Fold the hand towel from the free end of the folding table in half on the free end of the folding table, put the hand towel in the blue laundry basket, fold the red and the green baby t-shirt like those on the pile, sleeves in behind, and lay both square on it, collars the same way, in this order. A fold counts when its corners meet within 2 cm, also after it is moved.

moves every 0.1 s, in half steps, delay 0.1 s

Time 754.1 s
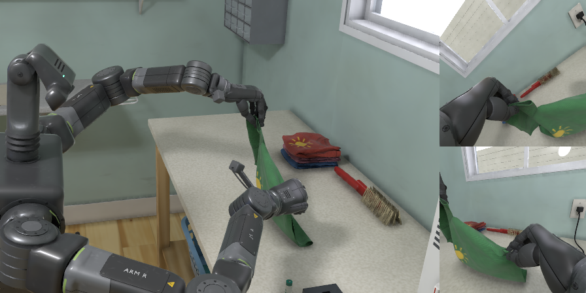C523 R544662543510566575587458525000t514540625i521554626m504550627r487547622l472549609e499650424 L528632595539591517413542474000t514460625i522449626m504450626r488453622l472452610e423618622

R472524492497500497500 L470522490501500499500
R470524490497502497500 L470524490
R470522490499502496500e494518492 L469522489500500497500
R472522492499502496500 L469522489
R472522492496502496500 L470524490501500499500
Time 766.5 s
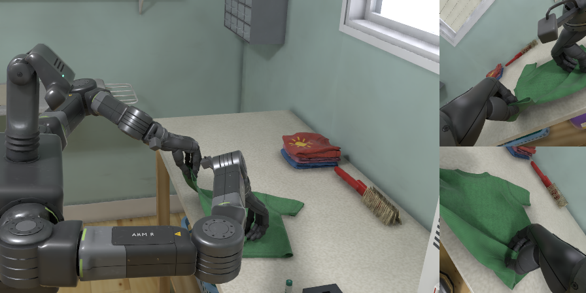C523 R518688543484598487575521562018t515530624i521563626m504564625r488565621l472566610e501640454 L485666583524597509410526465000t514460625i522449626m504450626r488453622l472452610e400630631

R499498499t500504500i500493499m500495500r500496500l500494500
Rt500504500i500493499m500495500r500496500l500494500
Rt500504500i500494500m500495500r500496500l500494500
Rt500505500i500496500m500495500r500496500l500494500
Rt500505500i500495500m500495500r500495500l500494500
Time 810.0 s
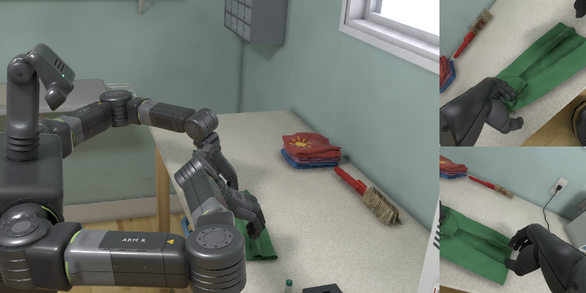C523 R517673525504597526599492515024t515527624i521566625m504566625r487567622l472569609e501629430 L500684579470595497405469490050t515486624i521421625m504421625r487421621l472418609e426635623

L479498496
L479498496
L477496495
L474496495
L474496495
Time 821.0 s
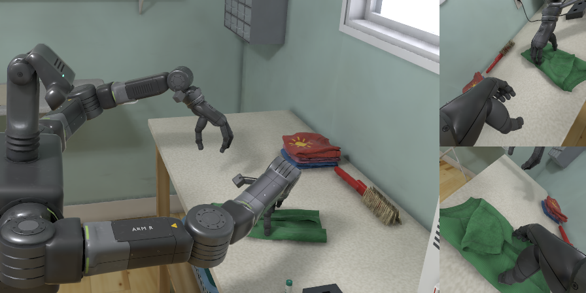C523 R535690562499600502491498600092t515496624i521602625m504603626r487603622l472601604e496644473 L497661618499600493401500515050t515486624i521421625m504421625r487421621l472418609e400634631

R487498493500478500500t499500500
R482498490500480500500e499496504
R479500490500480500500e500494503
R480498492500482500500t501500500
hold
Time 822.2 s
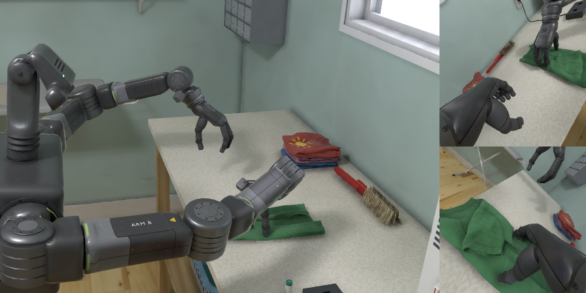C523 R531690560499600502472498596091t515496625i521601625m504602626r487603622l472601604e496643475 L498661618499600493401500515050t515486624i521421625m504421625r487421621l472418609e400634631

R499462496m500496500r500496500
R499458496t500498500i500501500m500499500r500494500l500497501
R487468496500502500500t500507501i500496501m500496500r500492500l501493503
R470484496500506500500t500501500i500499500m500498500r500499500l500497501
R460496495500508500500l500501500
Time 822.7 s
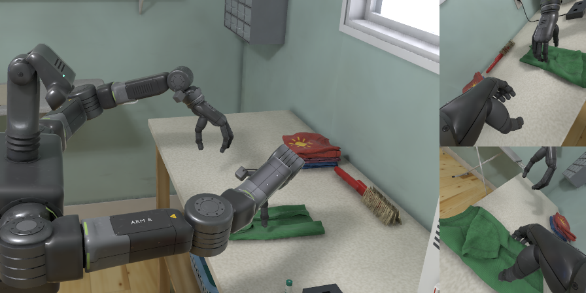C523 R528682560499600502474498596078t515502625i521593626m504596625r487593622l472594607e497639471 L497661618499600493401500515050t515486624i521421625m504421625r487421621l472418609e400634631

R458498495500508500500t500496499l500502499
R456498496501508501500l500501500
R455498495501510501500e510494470
R455500495500510500500
R458498495500508500500
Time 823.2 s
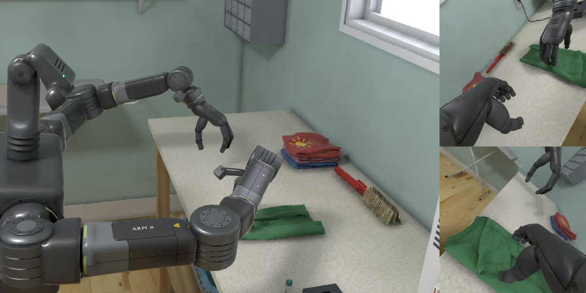C523 R517682559499600502482498598082t515498624i521595625m504596625r487596622l472597606e500639462 L498661618499600493401500515050t515486624i521421625m504421625r487421621l472418609e400634631

R458498495500508500500
R458498495500508500500
R458498495500508500500
R458498495501508501500
R470498496501506501500
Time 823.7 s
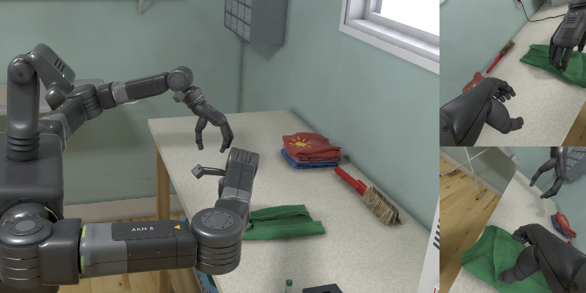C523 R506682559499600502489498599082t515498624i521595625m504596625r487596622l472597606e501637457 L497661618499600493401500515050t515486624i521421625m504421625r487421621l472418609e400634631

hold
Re500492503
R499498499
hold
R497498497
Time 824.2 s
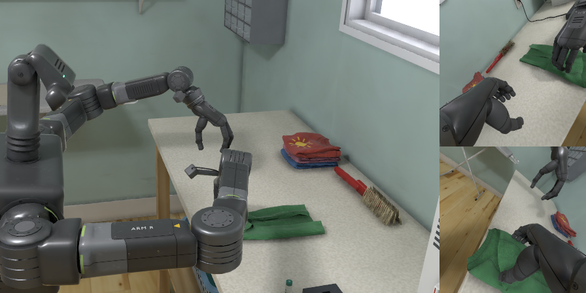C523 R505682559499600502490498599082t515498624i521595625m504596625r487596622l472597606e501636456 L498661618499600493401500515050t515486624i521421625m504421625r487421621l472418609e400634631

R497500497
R499508499
R499518501
R499522501
R497522500
R499522499
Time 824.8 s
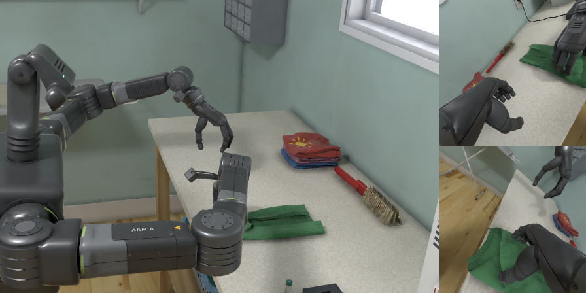C523 R505686559499600502490498599082t515498624i521595625m504596625r487596622l472597606e501638457 L498661618499600493401500515050t515486624i521421625m504421625r487421621l472418609e400634631

R499518499
R499510499
hold
hold
R497500492499496499500t500501500
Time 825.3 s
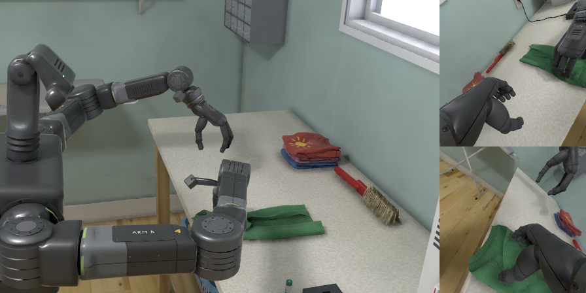C523 R505689559499600502490497599083t515498624i521595625m504595625r487596622l472597606e501640457 L497661618499600493401500515050t515486624i521421625m504421625r487421621l472418609e400634631

R494500486499492499500
R491500483500490500500
R491500483500488500500m501499500
R491500483500488500500
R490500485499488501500
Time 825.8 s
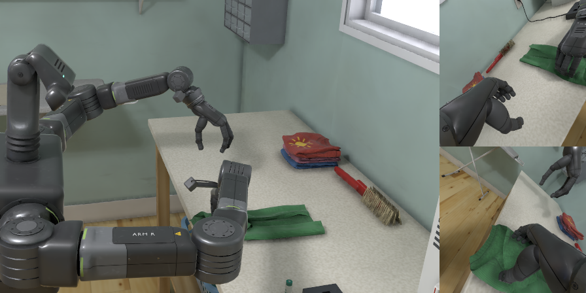C523 R503689557500600502482498598082t515499624i521595625m504596625r487596622l472597606e501641454 L498661618499600493401500515050t515486624i521421625m504421625r487421621l472418609e400634631

R489500486499490501500
R487500487500492500500t500499500m500499500
R486500486500494500500
R486500486500494500500
R484498487500494500500
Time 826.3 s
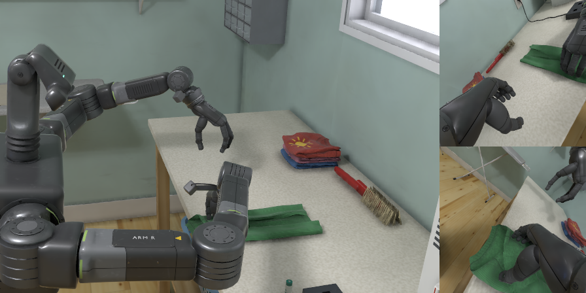C523 R501689554500600502475498597082t515498624i521595625m504595625r487596622l472597606e502642452 L498661618499600493401500515050t515486624i521421625m504421625r487421621l472418609e400634631

R484498487499494501500
R490500490499496501500
hold
Rt501500500
hold
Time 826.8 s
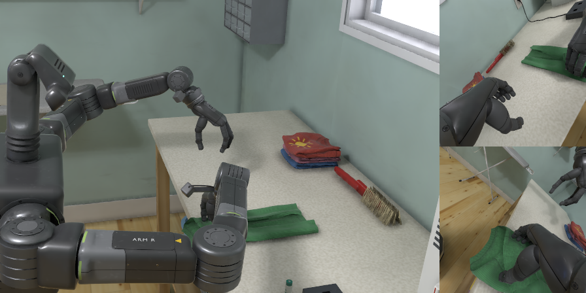C523 R499689552499600502472498596082t515498624i521595625m504595625r487596622l472597606e502642451 L498661618499600493401500515050t515486624i521421625m504421625r487421621l472418609e400634631

hold
R497478497t501501500r500495500l500496502e500484503 L501498482499498496500t500505500i500494500m500495500r500494500l500495500
R497456497t501507501i500496501m500497501r500494500l500495502e500472503 L502498466497496492500t500511500i500489500m500489500r500489500l500491500
R499442499t500514501i500492501m500496500e500468503 L502498458496496490500t500511500i500489500m500489500r500489500l501491499
R501446496503502500500t500518501i500490501m500495500r500497500l500498501e501474499 L502498458494496489500l501495499
R507458484507512501500t500514500i500492500m500495500r500497500l500498501 L504500459493496490500l500498499
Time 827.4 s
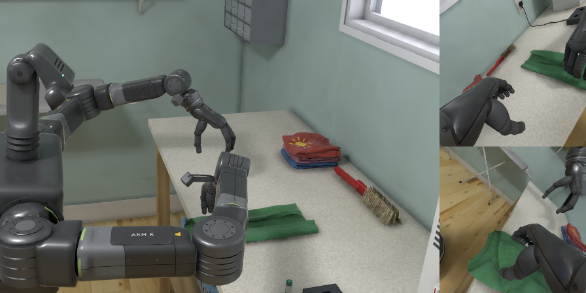C523 R499680552499600502472498596063t515511626i521587626m504591625r487590622l472592608e502637451 L499661611506599490401507512073t515497624i521409625m504409625r487409621l473408608e398635631

R512472470513522501500t500494499i500504499m500499500r500501500l500501500 L504500462494494492500
R517480463516528501500t500486499m500502500r500503500l500502499 L504498462496494490500t500501500
R517484463516528501500 L504498465496496490500e494494500
R508490477510516501500r500502500 L501498479e497496500
Rl500503499
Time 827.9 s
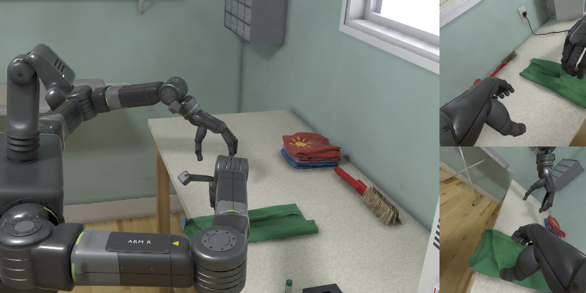C523 R503675545500599514492486599073t515503625i521591625m504591625r487592622l473590609e502635437 L501661602514598486401515508075t515498624i521409625m504409625r487408621l473409609e396635631

hold
R499498501500500500500
hold
hold
R507492482507514501500 L501498479497498494500
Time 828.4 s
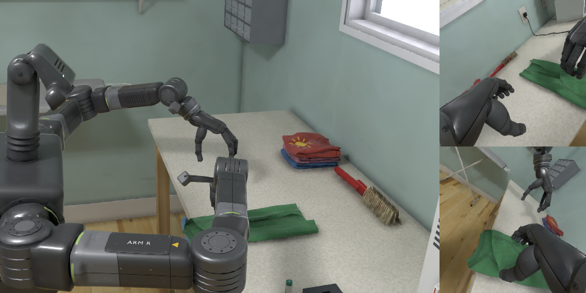C523 R502675545499599514492486599074t515502625i521591625m504591625r487592622l472593608e502636437 L500662602513598486401515508075t515498624i521409625m504409625r487408621l473409609e396635631

R514486466516526501500 L504498462496496490500
R518482456518532501500 L504498450494494489500
R517482457518532501500 L504498450494494489500
R517482460517532503500 L504500453493494487500
R515484462517532503500 L505500455493494487500
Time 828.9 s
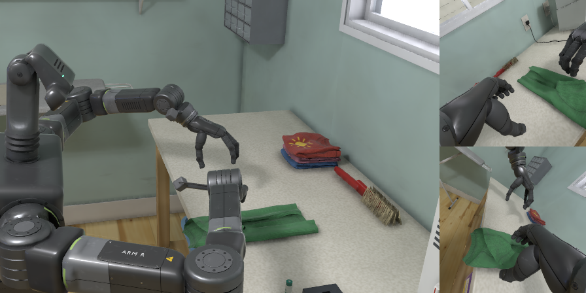C523 R507671537503596528518472594074t515502625i521591625m504591625r487592622l472593608e500636422 L502662592524596482403524503075t515498624i521409625m504409625r487408621l473409609e396636631

R515484462518530501500 L504500453493494487500
R515484459518530501500 L505500452494494489500
R515482459520532503500 L505500452496494487500
R517484460520532503500e480522458 L505500452496494487500
R515488462517532503500 L505502449493492487500
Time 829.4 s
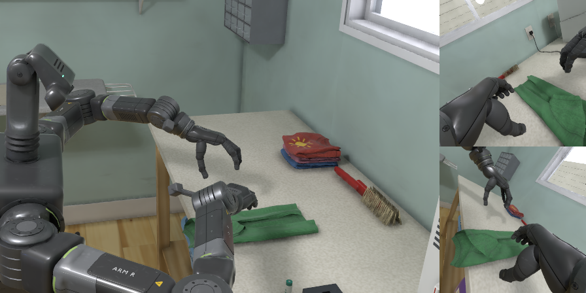C523 R512667528511590542544458579074t515502625i521591625m504591625r487592622l472593608e495641409 L505662580535591479406535496075t515498624i521409625m504409625r487408621l473409609e399639631

R515490462517532503500 L506502445491492486500
R515492462518532501500 L505502443493492485500
R517494460518532501500 L506500442493494485500e532516493
R515494462517532503500 L506500442493494485500e537518491
R517492463517532503500 L505502443493492485500
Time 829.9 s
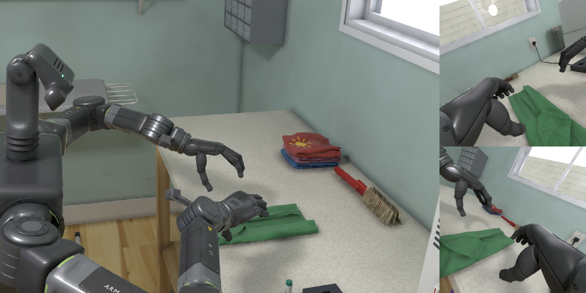C523 R516666519521584550563449559074t515502625i521591625m504591625r487592622l472593608e491648402 L507663567547585476412545488075t515498624i521409625m504409625r487408621l473409609e405642630

R517492463518532501500 L505502443491492486500
R514494463518532501500 L505500443491492486500
R514494463518532501500 L506500442493492485500
R514492466517530503500 L505502446494494486500
R508494477513520501500 L502500466496496490500
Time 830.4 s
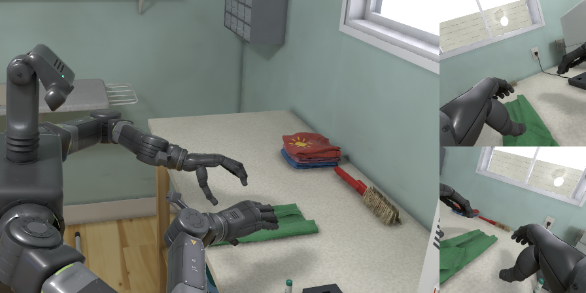C523 R522663509536575555578443527074t515502625i521591625m504591625r487592622l472593608e486657398 L510663551560575474420556478075t515498624i521409625m504409625r487408621l473410609e419652624

hold
hold
L499498501
hold
hold
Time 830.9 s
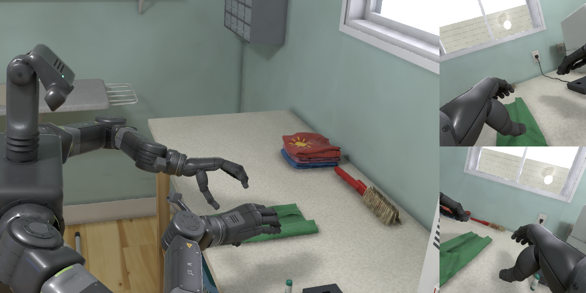C523 R522663508538574556579442523074t515502625i521591625m504591625r487592622l472593608e485658397 L510663549562574474422558477075t515498624i521409625m504409625r487408621l473410609e420654624

hold
R499500501 L497498500
hold
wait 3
B494506500
B483516500
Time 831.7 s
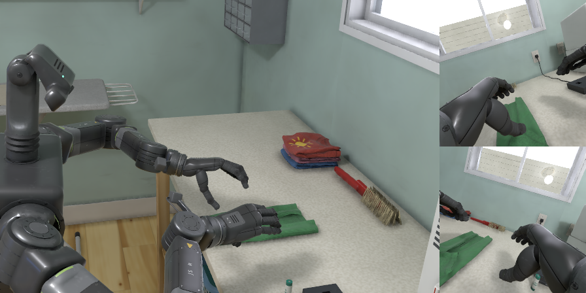C523 R523664508538574556579442523074t515502625i521591625m504591625r487592622l472593608e485658398 L510663550562574474422558477075t515498624i521409625m504409625r487408621l473410609e420654624

R490494504499500499500 B472527500
B465534500
B461538500
B461537499
B467532499
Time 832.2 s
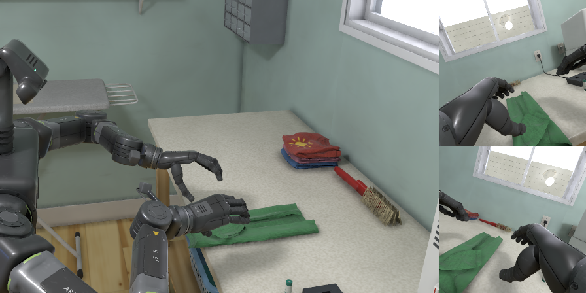C523 R500663520538574555578442523074t515502625i521591625m504591625r487592622l472593608e461658410 L488663561562574474422558477075t515498624i521409625m504409625r487408621l473410609e396654636

B475523500
B486513500
hold
R508502494
hold
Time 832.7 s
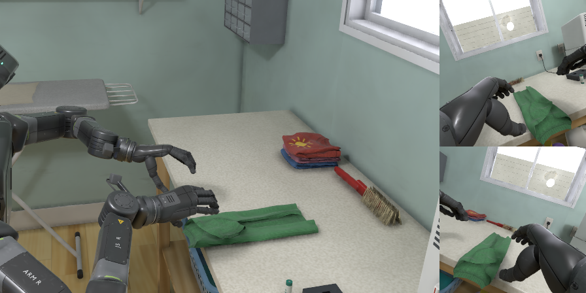C523 R489663525539574555578442523074t515502625i521591625m504591625r487592622l472593608e452658415 L476663567562574474422558477075t515498624i521409625m504409625r487408621l473410609e388654641

hold
hold
hold
hold
hold
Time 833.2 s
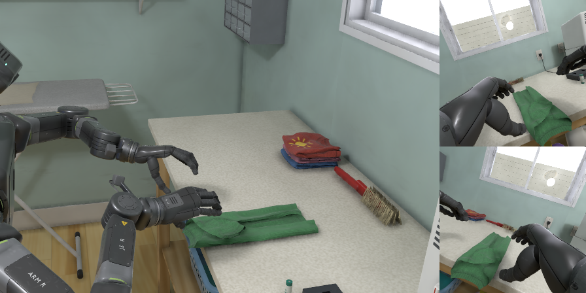C523 R490663525538574555578442523074t515502625i521591625m504591625r487592622l472593608e453658415 L478663566562574474422558477075t515498624i521409625m504409625r487408621l473410609e388654641

R489514503503500489500 L493514493503500489500
R477526509507500476500 L484528485507500476500
R472536512508500472500 L480536480508500472500
R472534512508500472500 L481534482508500472500
R472534512508500472500 L481534482507500470500
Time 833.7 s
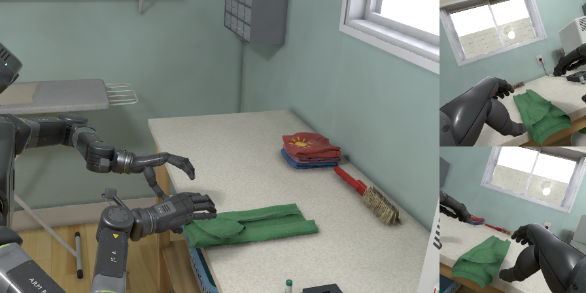C523 R487668526547566558570432520074t515502625i521591625m504591625r487592622l472593608e450666415 L476668564571567477430568480075t515498624i521409625m504409625r487408621l473410609e386661639

R475534512508500469500 L481536482508500469500e481554485
R475536512508500469500 L481536482508500469500e483550483
R477536512508500472500e472546509 L484536482508500472500e484548479
R490542513508500472500e475540512 L497542486508500472500e487548476
R502550516508500472500 L511552489508500472500e493546473
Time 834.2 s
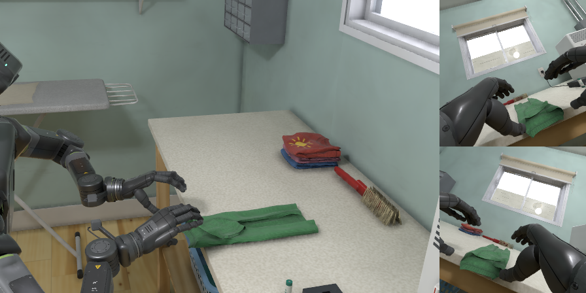C523 R481677530562548562551415515074t515502625i521591625m504591625r487592622l472593608e442680417 L472677560586548481450585485075t515498624i521409625m504409625r487408621l473410609e381675635

R509558517508500472500 L517558491508500472500e500544469
R510554515507500473500 L517552491507500473500
R504534510504498482500 L510532496505500483500
R501510504 L503512497
hold
